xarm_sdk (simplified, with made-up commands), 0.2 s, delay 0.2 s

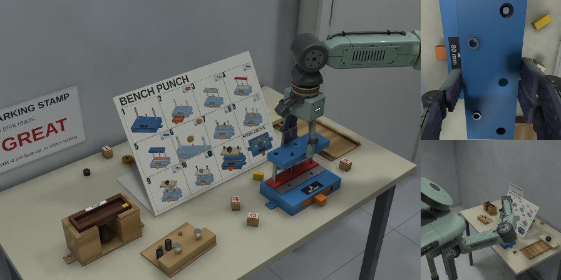R 696 -24 931, 0 0 -100, 97 -24 0, 57. Base. Camera 202 947 1657, 52 -65 -55, -79 -62 -1
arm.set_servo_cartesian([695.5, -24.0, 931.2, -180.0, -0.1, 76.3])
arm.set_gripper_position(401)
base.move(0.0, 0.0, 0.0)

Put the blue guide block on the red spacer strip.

arm.set_servo_cartesian([694.9, -23.2, 911.0, -180.0, -0.2, 76.2])
arm.set_gripper_position(322)
base.move(0.2, -0.1, 0.0)
